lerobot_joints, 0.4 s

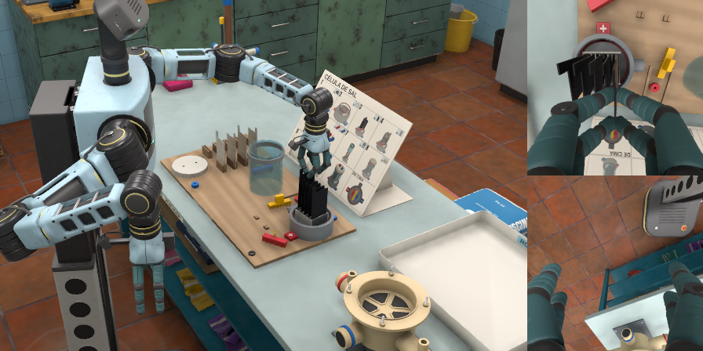R joints 109 147 -80 136 -86 115 79, 132 -490 318, 0 0 -100, 0 100 0, 112, tips 19 -66 131, 19 66 131, -19 66 131, -19 -66 131. L joints 85 21 -93 68 -93 84 169, 560 105 190, 0 0 -100, -52 86 0, 0, tips 19 6 130, 19 -5 131, -19 -5 130, -19 5 130. Torso joints 825. Base. Camera 248 -1570 1248, 8 84 -53, 100 -10 0
{"right_j1.pos": 108.8, "right_j2.pos": 146.9, "right_j3.pos": -80.4, "right_j4.pos": 136.5, "right_j5.pos": -86.5, "right_j6.pos": 115.1, "right_j7.pos": 79.0, "right_grip.pos": 100, "right_thumb_x.pos": 18.6, "right_thumb_y.pos": -65.9, "right_thumb_z.pos": 131.1, "right_index_x.pos": 18.6, "right_index_y.pos": 65.7, "right_index_z.pos": 131.2, "right_middle_x.pos": -18.6, "right_middle_y.pos": 65.7, "right_middle_z.pos": 131.2, "right_ring_x.pos": -18.6, "right_ring_y.pos": -65.8, "right_ring_z.pos": 131.2, "left_j1.pos": 84.7, "left_j2.pos": 21.3, "left_j3.pos": -93.1, "left_j4.pos": 68.4, "left_j5.pos": -92.7, "left_j6.pos": 83.5, "left_j7.pos": 168.5, "left_grip.pos": 0, "left_thumb_x.pos": 18.7, "left_thumb_y.pos": 6.0, "left_thumb_z.pos": 129.9, "left_index_x.pos": 18.6, "left_index_y.pos": -5.5, "left_index_z.pos": 130.7, "left_middle_x.pos": -18.6, "left_middle_y.pos": -4.7, "left_middle_z.pos": 130.1, "left_ring_x.pos": -18.6, "left_ring_y.pos": 4.9, "left_ring_z.pos": 130.1, "t1.pos": 825.4, "forward.pos": 0.0, "left.pos": 0.0, "turn_left.pos": 0.0}

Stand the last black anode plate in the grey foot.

{"right_j1.pos": 108.8, "right_j2.pos": 146.9, "right_j3.pos": -80.4, "right_j4.pos": 136.5, "right_j5.pos": -86.5, "right_j6.pos": 115.1, "right_j7.pos": 79.0, "right_grip.pos": 100, "right_thumb_x.pos": 18.6, "right_thumb_y.pos": -65.8, "right_thumb_z.pos": 131.2, "right_index_x.pos": 18.6, "right_index_y.pos": 65.7, "right_index_z.pos": 131.2, "right_middle_x.pos": -18.6, "right_middle_y.pos": 65.7, "right_middle_z.pos": 131.2, "right_ring_x.pos": -18.6, "right_ring_y.pos": -65.7, "right_ring_z.pos": 131.2, "left_j1.pos": 83.8, "left_j2.pos": 21.0, "left_j3.pos": -93.4, "left_j4.pos": 67.9, "left_j5.pos": -93.1, "left_j6.pos": 82.7, "left_j7.pos": 168.3, "left_grip.pos": 0, "left_thumb_x.pos": 18.7, "left_thumb_y.pos": -13.5, "left_thumb_z.pos": 118.4, "left_index_x.pos": 18.6, "left_index_y.pos": 27.5, "left_index_z.pos": 106.7, "left_middle_x.pos": -18.6, "left_middle_y.pos": 24.7, "left_middle_z.pos": 108.4, "left_ring_x.pos": -18.6, "left_ring_y.pos": -24.7, "left_ring_z.pos": 108.4, "t1.pos": 825.4, "forward.pos": -0.1, "left.pos": 0.2, "turn_left.pos": 0.0}
